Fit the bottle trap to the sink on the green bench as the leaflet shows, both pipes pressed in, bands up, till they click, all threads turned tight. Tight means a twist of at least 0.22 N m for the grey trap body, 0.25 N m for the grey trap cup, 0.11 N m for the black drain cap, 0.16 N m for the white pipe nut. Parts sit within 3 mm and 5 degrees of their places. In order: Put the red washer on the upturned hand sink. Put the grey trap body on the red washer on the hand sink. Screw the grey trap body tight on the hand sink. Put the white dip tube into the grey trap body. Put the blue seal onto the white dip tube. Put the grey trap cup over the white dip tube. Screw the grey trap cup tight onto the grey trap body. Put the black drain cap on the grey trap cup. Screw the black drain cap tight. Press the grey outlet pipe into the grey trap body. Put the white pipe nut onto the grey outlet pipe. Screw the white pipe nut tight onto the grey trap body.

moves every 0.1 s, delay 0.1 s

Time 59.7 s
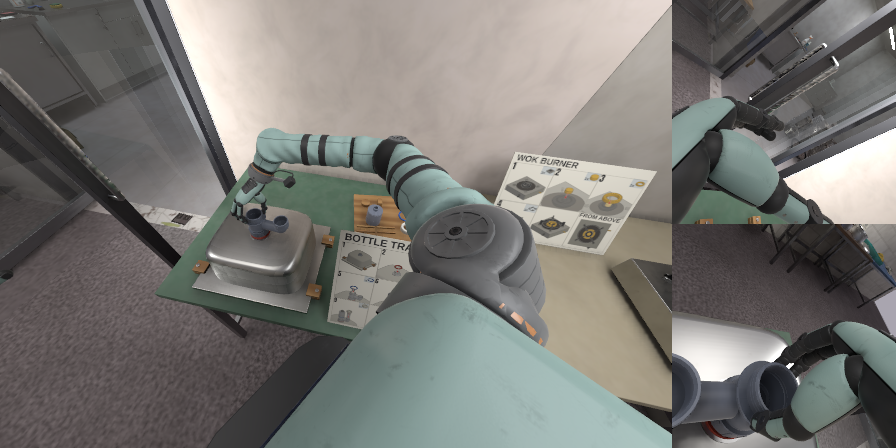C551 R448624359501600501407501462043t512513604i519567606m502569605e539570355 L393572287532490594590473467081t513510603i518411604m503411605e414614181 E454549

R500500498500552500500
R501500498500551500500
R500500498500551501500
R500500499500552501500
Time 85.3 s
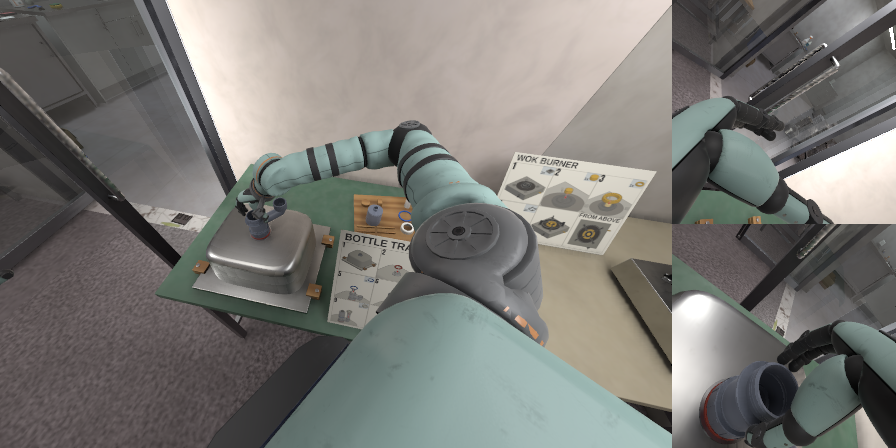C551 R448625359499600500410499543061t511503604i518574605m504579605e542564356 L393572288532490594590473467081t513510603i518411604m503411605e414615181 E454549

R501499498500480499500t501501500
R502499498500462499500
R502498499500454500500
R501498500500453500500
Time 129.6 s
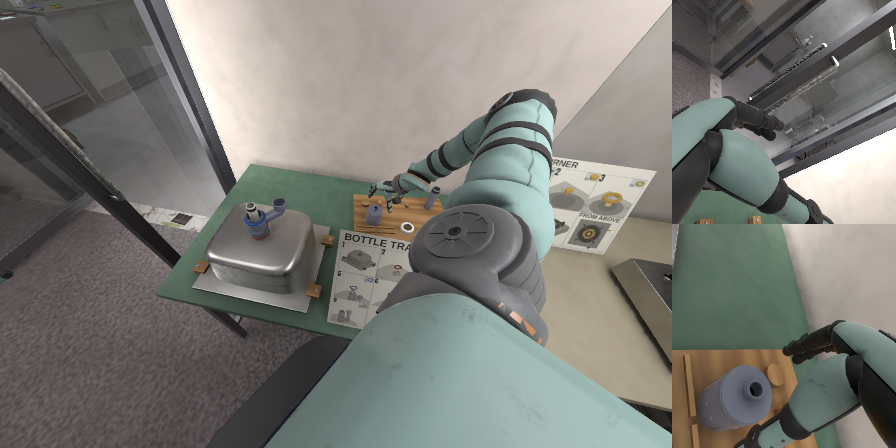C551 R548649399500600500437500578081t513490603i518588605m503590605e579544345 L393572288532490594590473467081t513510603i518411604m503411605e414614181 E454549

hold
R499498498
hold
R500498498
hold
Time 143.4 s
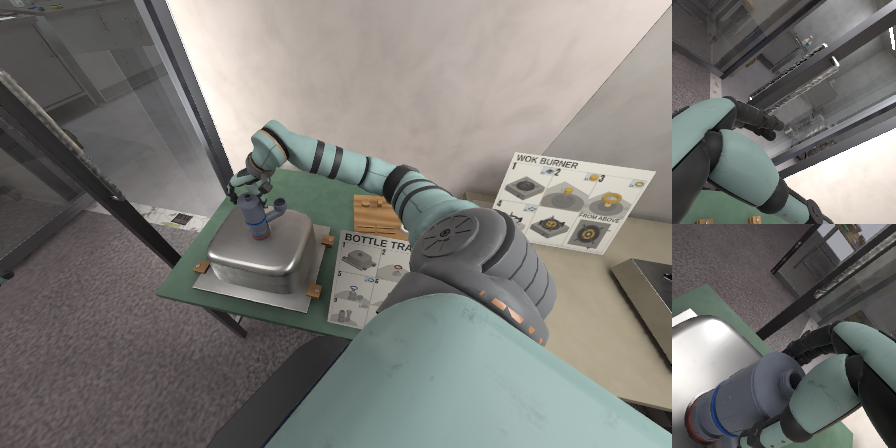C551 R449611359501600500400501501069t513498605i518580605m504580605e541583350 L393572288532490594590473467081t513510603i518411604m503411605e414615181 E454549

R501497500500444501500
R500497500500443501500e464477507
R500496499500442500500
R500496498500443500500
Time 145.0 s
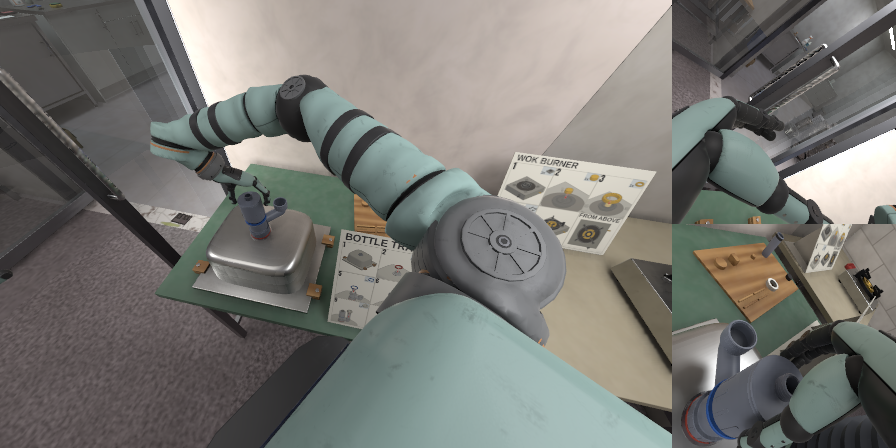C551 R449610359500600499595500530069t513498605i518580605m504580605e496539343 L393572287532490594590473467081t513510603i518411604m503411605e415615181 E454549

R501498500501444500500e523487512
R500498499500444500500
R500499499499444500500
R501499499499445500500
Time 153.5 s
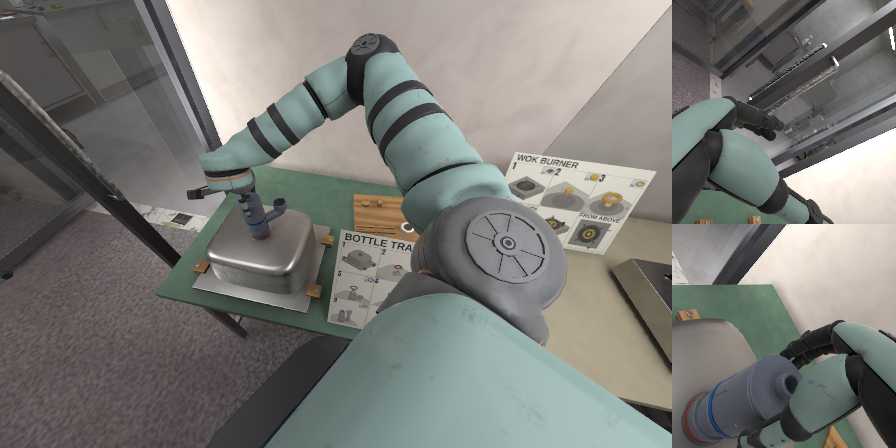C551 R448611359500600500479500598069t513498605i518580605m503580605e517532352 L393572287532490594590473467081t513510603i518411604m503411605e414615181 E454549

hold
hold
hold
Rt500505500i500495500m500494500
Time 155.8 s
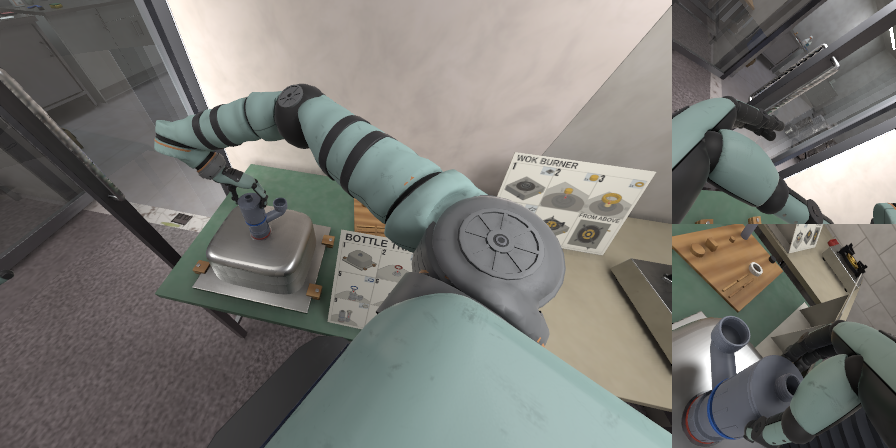C551 R449611359500600500596500472052t512506604i518570605m503570605e491548341 L393572287532490594590473467081t513510603i518411604m503411605e415615181 E454549

R502499499500556501500
R502499499500557501500e527522519
R502499499500557500500
R502499499500557501500
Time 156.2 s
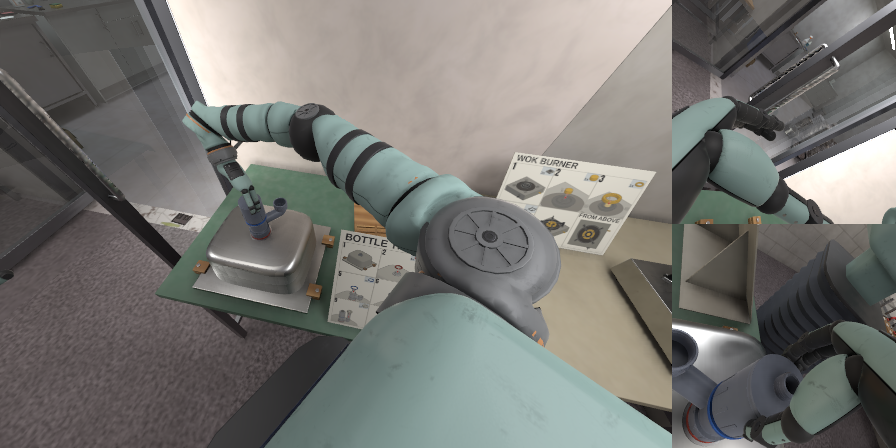C551 R449611359500600501541500409052t513505604i518570605m503570605e502557348 L393572287532490594590473467081t513510603i518411604m503411605e415615181 E454549

R501499499500557501500
R501499499500557501500e554536511
R501499499500558501500
R501499500500558502500
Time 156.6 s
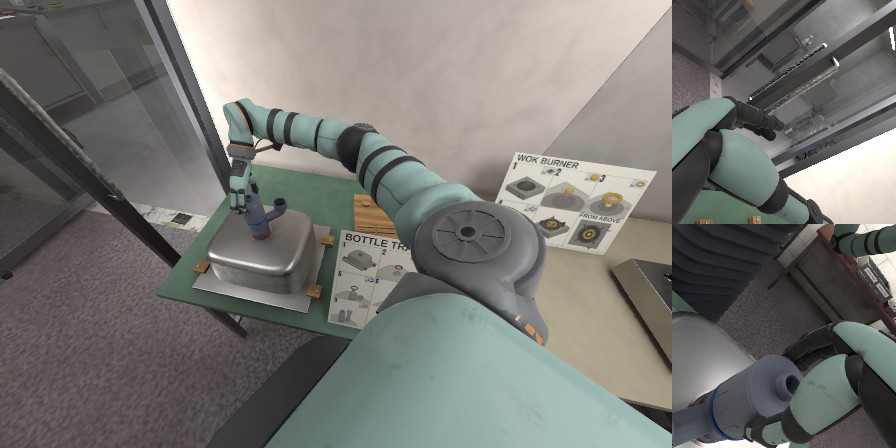C551 R449611358501600501457501410052t512505604i517570605m503570605e525571353 L393572287532490594590473467081t513510603i518411604m503411605e415615181 E454549

R501499500501557502500
R500499500501557501500t504519499e535525493
R500499500500557501500
R501499500500555501500
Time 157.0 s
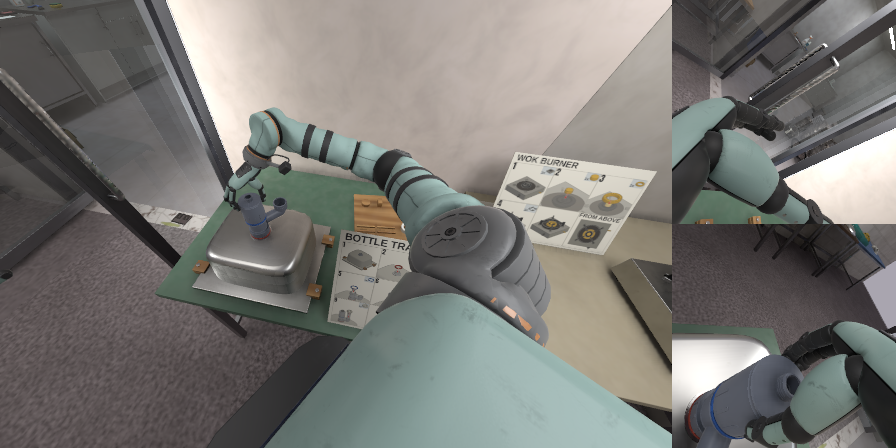C551 R448611359502600500403502474052t513506605i518571605m503570605e541581351 L393572287532490594590473467081t513510603i518411604m503411605e415614181 E454549

R500498499501542502500
R500498499501520501500
hold
hold
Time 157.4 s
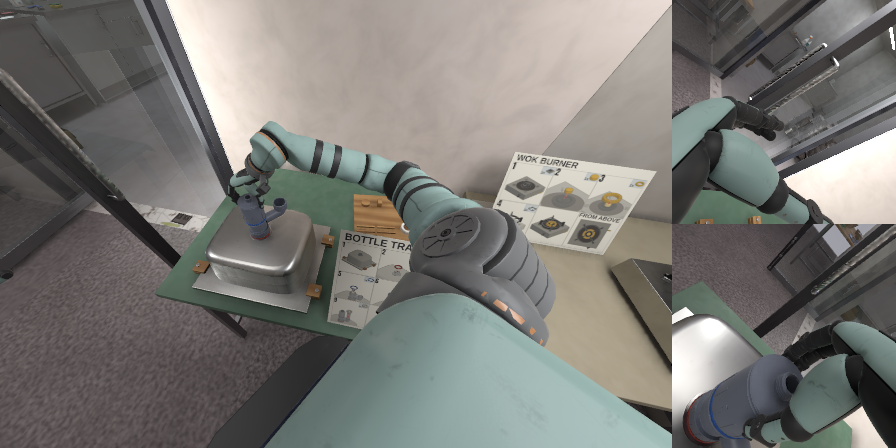C551 R448611359501600500403501523052t514506605i518571605m503570605e542583350 L393572288532490594590473467081t513510603i518411604m503411605e414615181 E454549

Rt501519498
hold
hold
R500498498
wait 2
Rt500514499i500490499m501495499
Rt500505500i500497500m500498500
Rt500499500i500501500m500501500
Rt500499500i500502500
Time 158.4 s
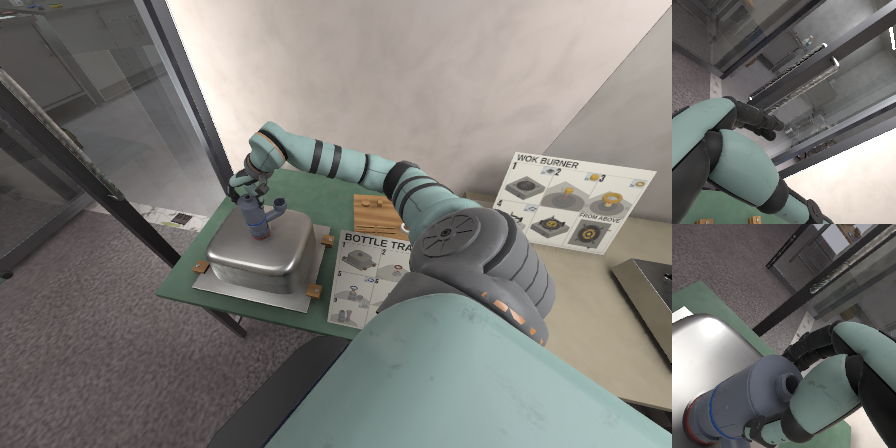C551 R448611358501600500403501523056t513503605i517572605m503571605e542583350 L393572287532490594590473467081t513510603i518411604m503411605e415615181 E454549

Rt500499500i500502500m500502500
Rt500498500i500502500m500503500
Rt500495500i500506500m500508500
Rt500494500i500507500
Rt500497500m501505500
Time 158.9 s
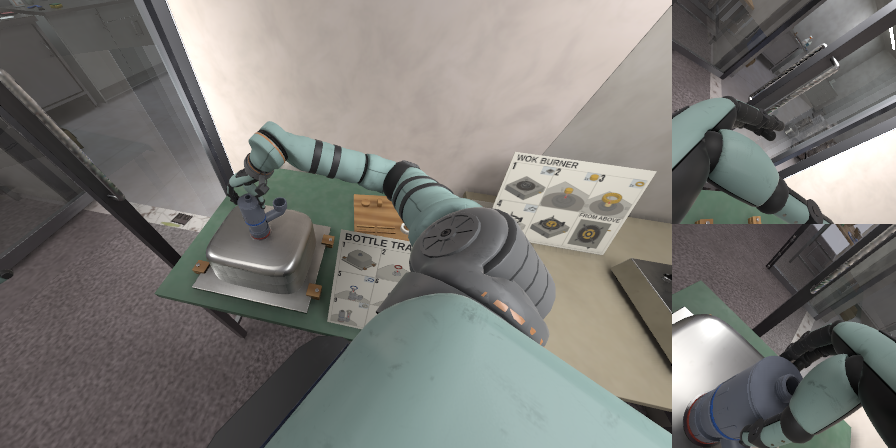C551 R448611358501600500403501522067t513499605i517578605m502578605e542583350 L393572288532490594590473467081t513510603i518411604m503411605e414615181 E454549

hold
R501498499500496500500
R502499498500477500500
R502499498500457500500
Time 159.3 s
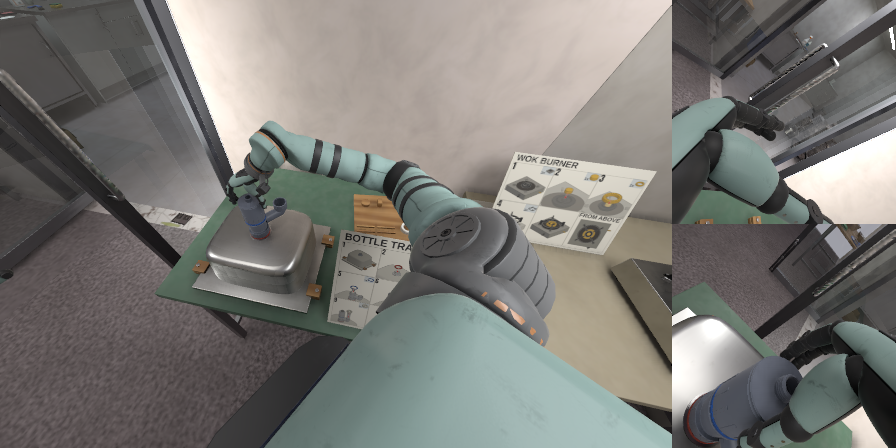C551 R448611358501600500400501508069t513498605i517580605m503580605e542582350 L393572288532490594590473467081t513510603i518411604m503411605e414615181 E454549

R501498499500447500500
R501498500500444500500
R501498500499444501500
R500498499499444501500
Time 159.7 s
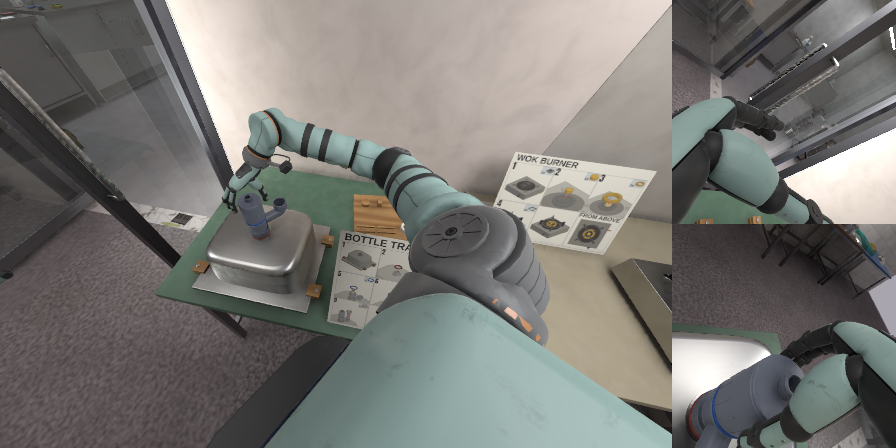C551 R449612358500600501427501432069t513498605i517580605m503580605e532574353 L393572288532490594590473467081t513510603i518411604m503411605e414615181 E454549

R500497498500444500500
R501497498500444500500
R501497499500444500500
R501497500501445500500
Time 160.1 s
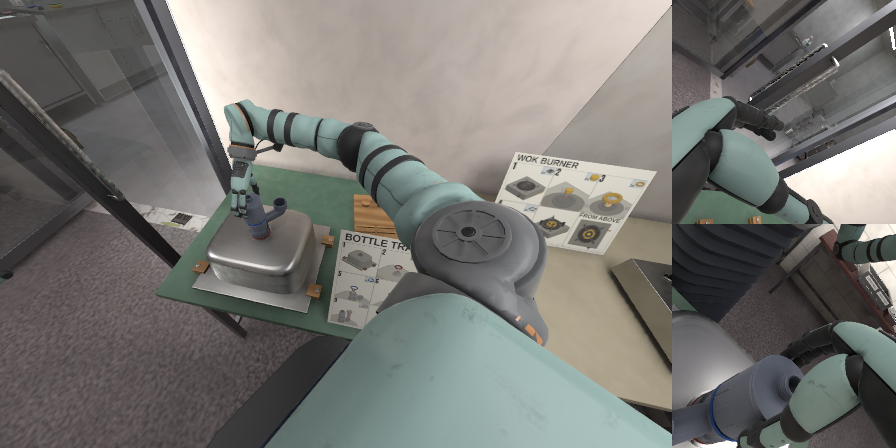C551 R449612358499600499503499400069t513498605i517580605m503580605e511561351 L393572287532490594590473467081t513510603i518411604m503411605e415615181 E454549

R501496500501445499500
R501496499501444499500
R501496500502444500500
R501497500502444500500
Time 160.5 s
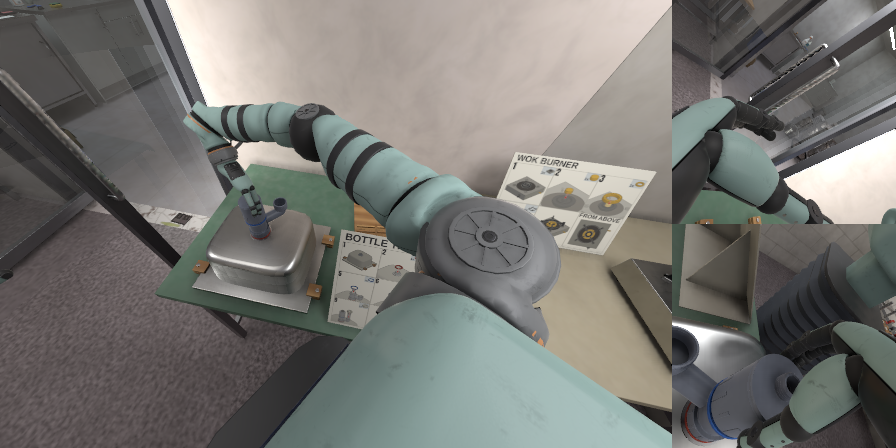C551 R449611359499600499576501435069t513498605i517580605m503580605e494551342 L393572287532490594590473467081t513510603i518411604m503411605e415615181 E454549

R502498500501444499500
R502498500501444499500
R501498500501444499500e506483503
R500499500501445500500
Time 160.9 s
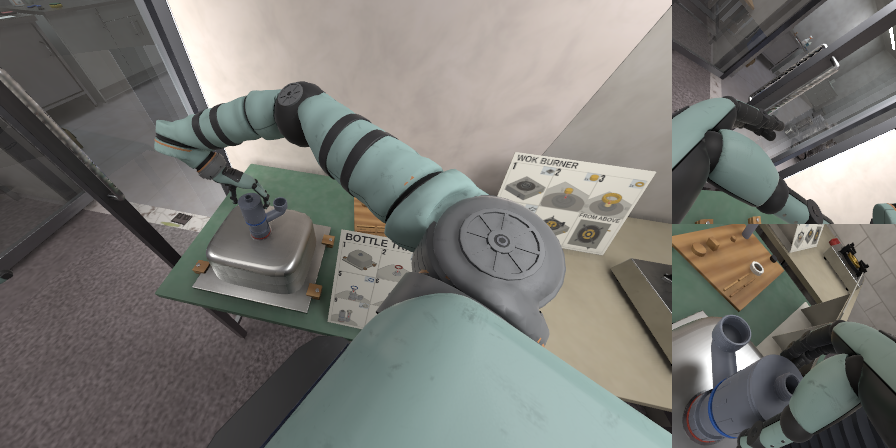C551 R449611359500600500599500515069t513498605i517580605m503580605e493542342 L393572287532490594590473467081t513510603i518411604m503411605e415615181 E454549

R500498500500445500500
R501498500500445500500
R501498500500445500500
R501499499500446500500e529491514
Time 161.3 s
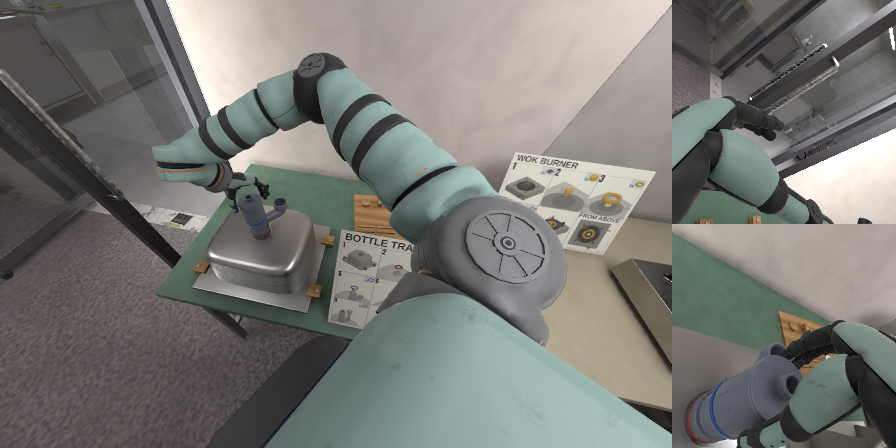C551 R449611359501600500554500584069t513498605i517580605m503580605e502534346 L393572287532490594590473467081t513510603i518411604m503411605e415615181 E454549

R500498499500446500500
R500499499500450501500
R501499499500470501500
R501498499499490500500
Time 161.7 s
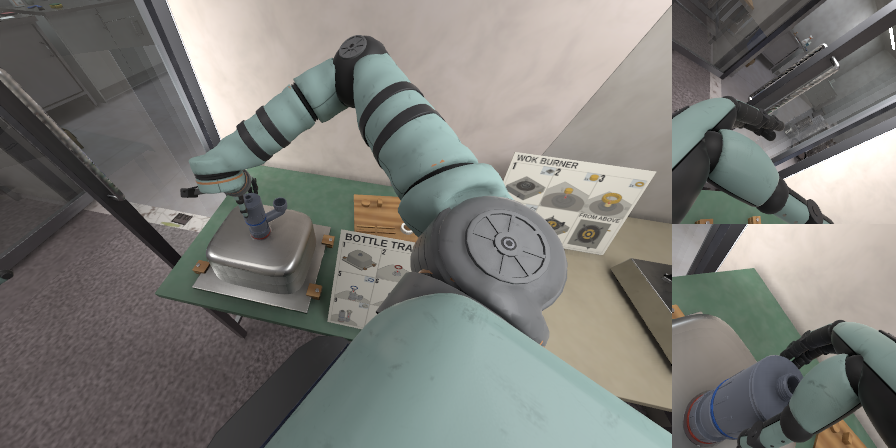C551 R448611359500600501488499599069t513498605i517580605m503580605e514532351 L393572287532490594590473467081t513510603i518411604m503411605e414615181 E454549

R501498500499499500500
hold
R500499499t500502500i500497500m500497500
Rt500508500i500492500m500492500
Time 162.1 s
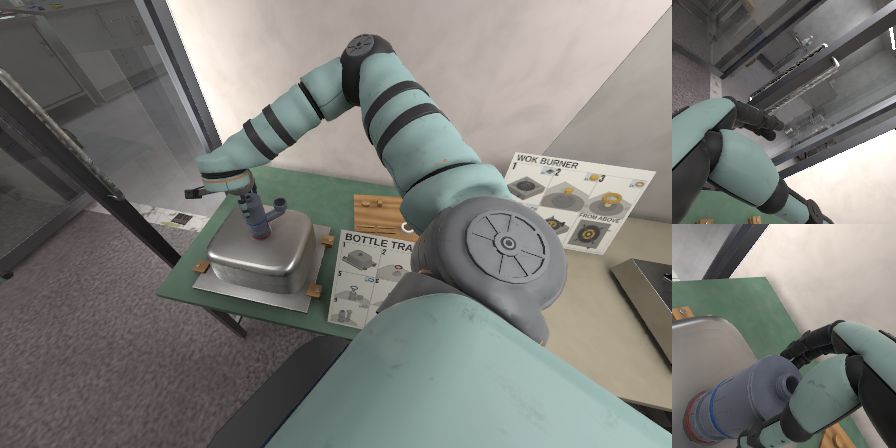C551 R448611359501600500487500599068t513498605i517579605m503579605e515532351 L393572288532490594590473467081t513510603i518411604m503411605e415615181 E454549

Rt500512500i500488500m500488500
Rt499511500i500490500m500493500
Rt499499500i501500500m500499500
Rt500511500i500494500m500497500
Rt501524498i500486499m500493499
Rt502533494i499479497m500489498
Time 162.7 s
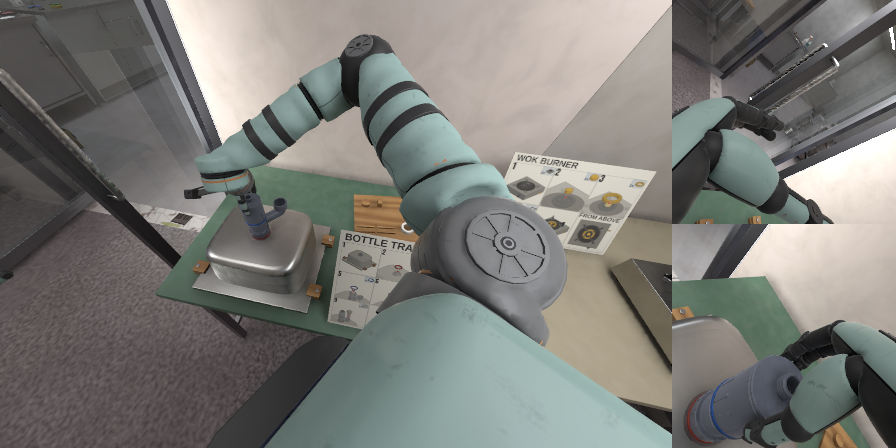C551 R448611359501600500488500599053t513506605i518571605m503572605e515532351 L393572287532490594590473467081t513510603i518411604m503411605e415615181 E454549

R501498500500504500500
R501499501500523500500i499478496m500488497
R501499501500543500500
R501499500500553500500t503532493i499479497m501489498
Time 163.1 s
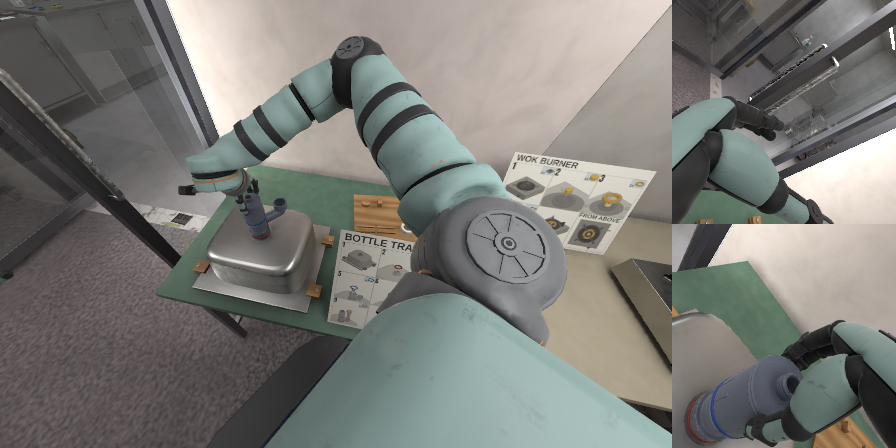C551 R448612359500600499521501598052t513506605i518570605m503571605e508533349 L393572288532490594590473467081t513510603i518411604m503411605e415615181 E454549

R502499500501556500500
R502499500501556500500
R502499500500557500500
R502499499500557500500e479523489
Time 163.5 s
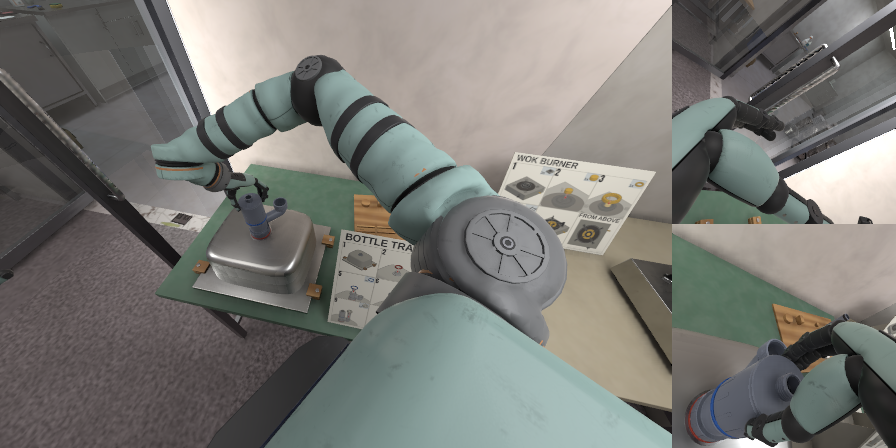C551 R449612359500600499588501547052t513507605i517571605m504571605e496539343 L393572288532490594590473467081t513510603i518411604m503411605e415615181 E454549

R502499499500556500500t503530494i500480497
R502499499500556500500t502528495i499481497m500490498
R502499499500556500500t502526496i499482498
R502499498500556500500t502525496
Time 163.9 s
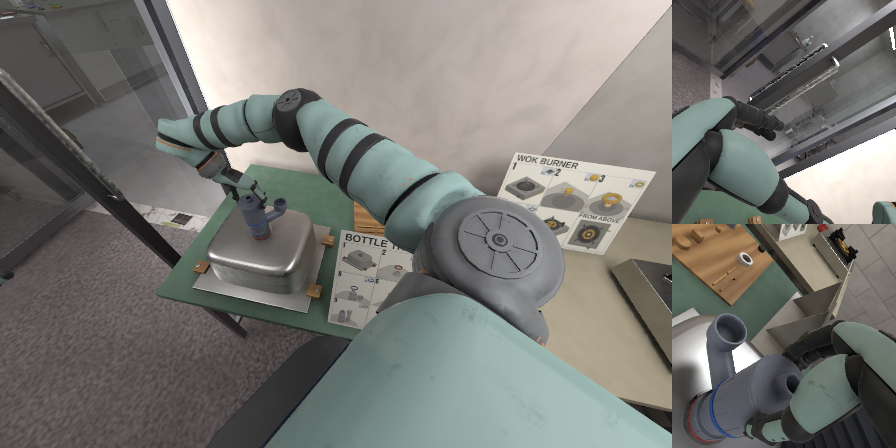C551 R449612359500600500593500463052t514507605i518571605m503571605e491548340 L393572287532490594590473467081t513510603i518411604m503411605e415615181 E454549

R502499498500556500500i499483498m500491499
R502499498500556500500
R502499498500555500500t500525496e537523522
R501499498500549500500
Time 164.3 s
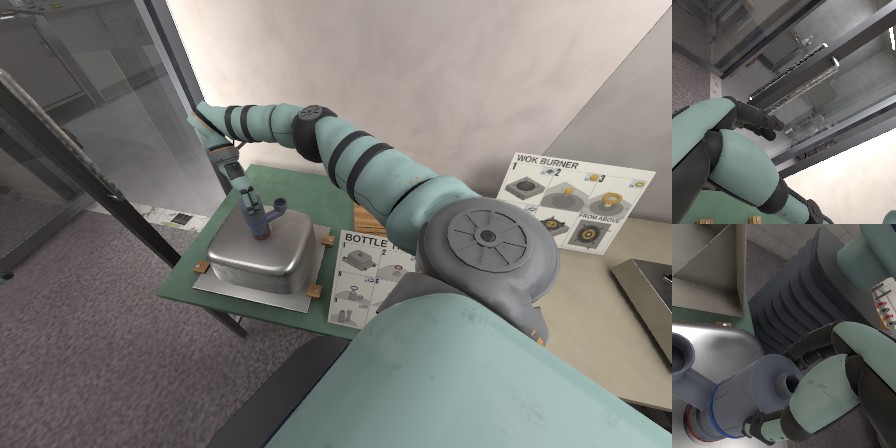C551 R449612359500600500534500406052t515507605i517571605m503571605e501556347 L393572287532490594590473467081t513510603i518411604m503411605e415615181 E454549

R501499499500541500500
R501498499500529501500
R501498499500520501500
R500498499500516500500
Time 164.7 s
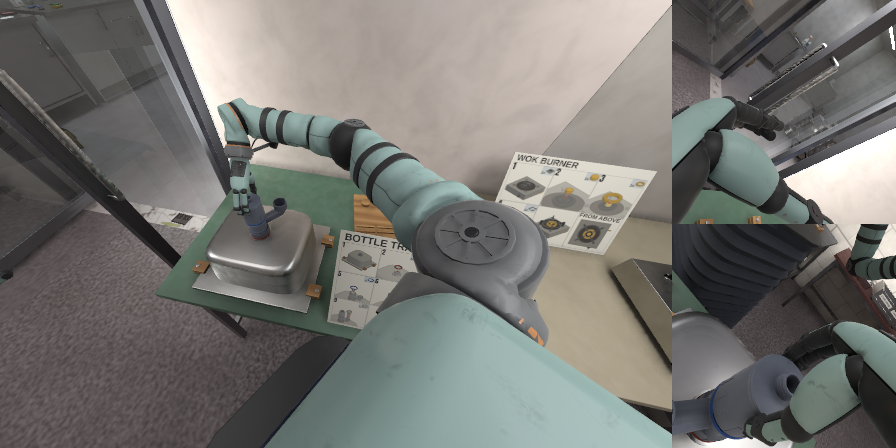C551 R449612359500600500486500401052t514507605i517571605m503571605e514564352 L393572287532490594590473467081t513510603i518411604m503411605e414615181 E454549

R500498499500515500500
R501498499500515501500
R501499498500515501500
R500498499500515500500
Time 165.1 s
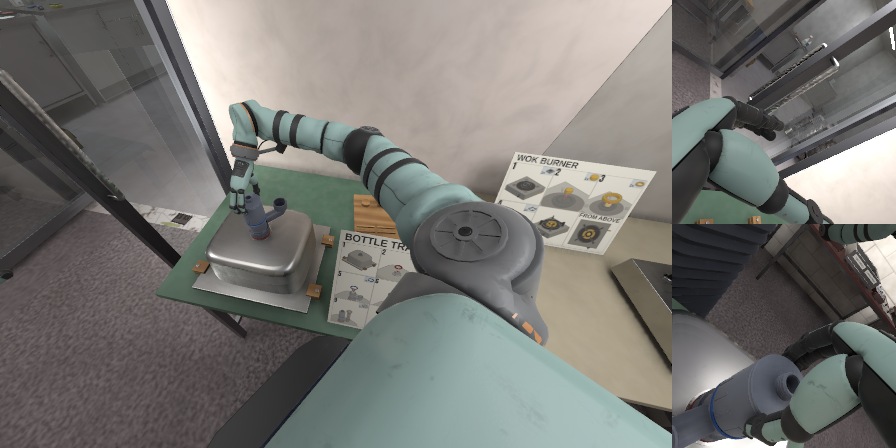C551 R449612358500600500464500407052t513507605i517571605m503571605e521567353 L393572287532490594590473467081t513510603i518411604m503411605e415615181 E454549

R500498499500514500500
R500498499500509500500
hold
hold
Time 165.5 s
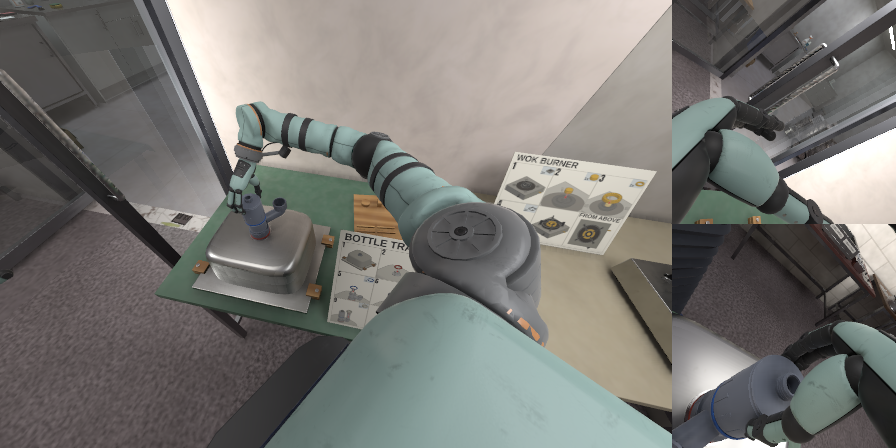C551 R449612358500600500452500412052t512507605i518571605m503571606e524569353 L393572287532490594590473467081t513510603i518411604m503411605e414615181 E454549

R500498499500505500500
R500498499500510500500
R500498499500512500500
R500498499501511500500
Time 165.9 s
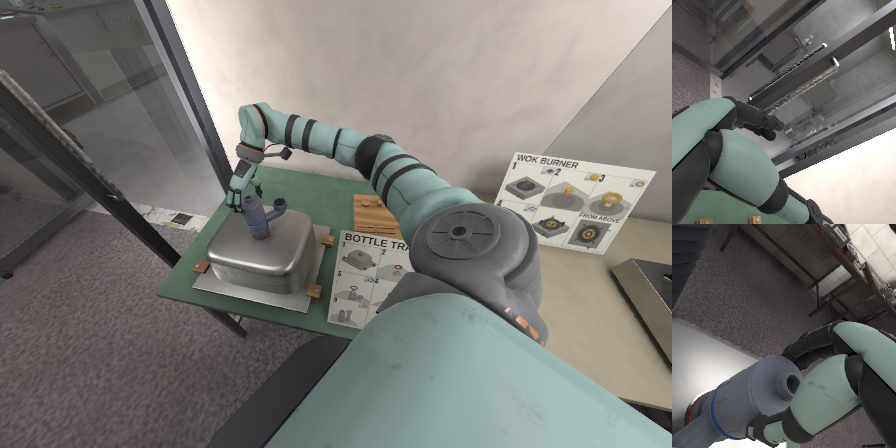C551 R449612358500600500442500419052t511507604i518571605m504572606e527571353 L393572287532490594590473467081t513510603i518411604m503411605e414615181 E454549

R499498499501507501500
hold
R499498500500501500500t507526496m500490498
hold
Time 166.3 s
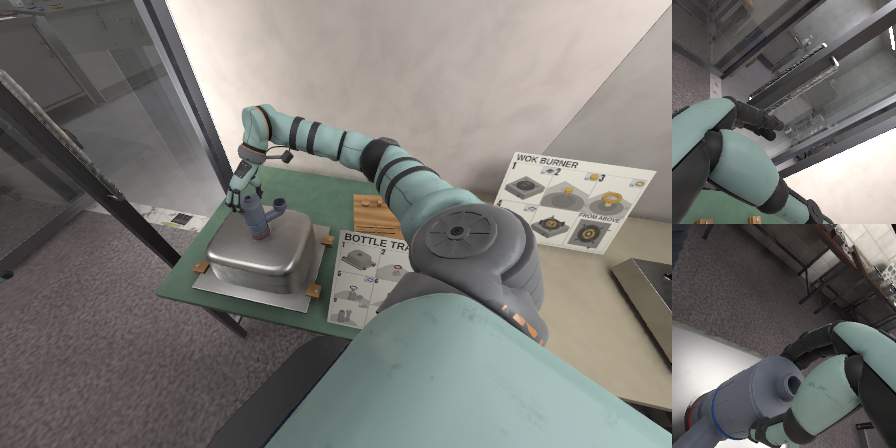C551 R449612358500600500438500422052t509507604i519571605m504572606e529572353 L393572288532490594590473467081t513510603i518411604m503411605e414615181 E454549

R499498500500502500500t508526496
R499498500500506500500
R500498499501510500500
R500498499501512500500t509526496
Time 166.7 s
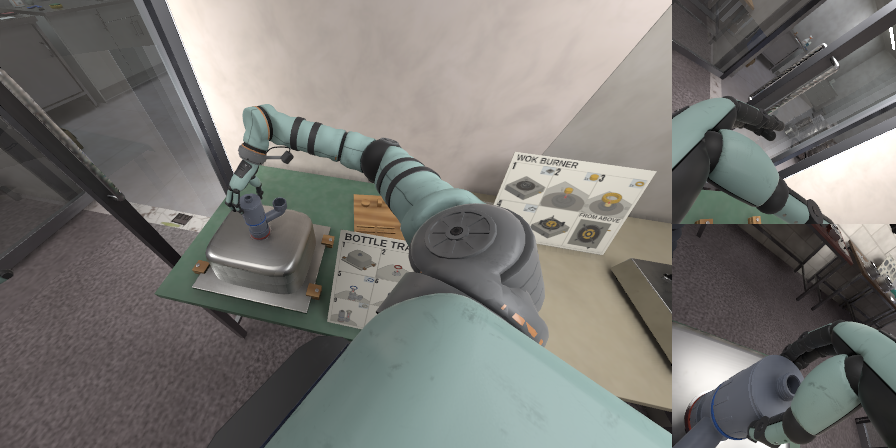C551 R449612358500600500432500426052t510507604i519570605m504572605e530573353 L393572288532490594590473467081t513510603i518411604m503411605e414615181 E454549

R499498500500512500500
R499499500500508500500
hold
R499498500t512526496i496484498
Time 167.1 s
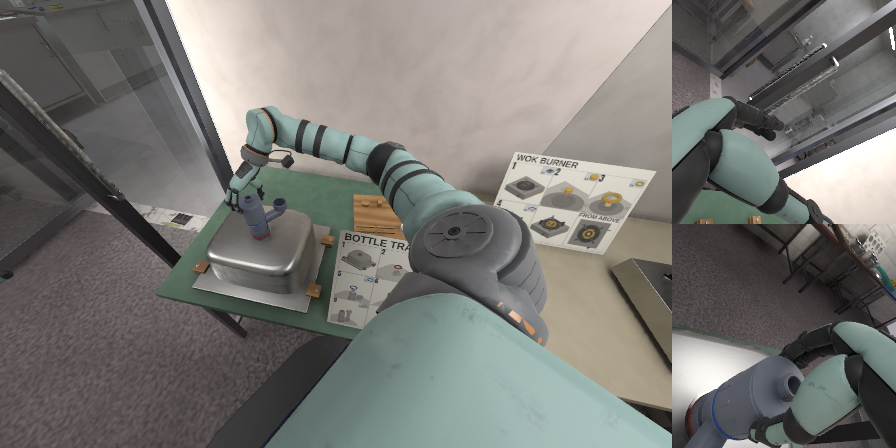C551 R449612358500600500425500433052t510506604i520570606m505572605e532574353 L393572288532490594590473467081t513510603i518411604m503411605e414615181 E454549

hold
Rt510520498i498488499m499493499
Rt503507500i499496500m500497500
Rt499500500i500501500m500501500
Rt499499500i500501500m500501500
Rt500499500i500502500m500502500
Rt500499500i500502500m500503500
Rt500495500i500506500m500506500
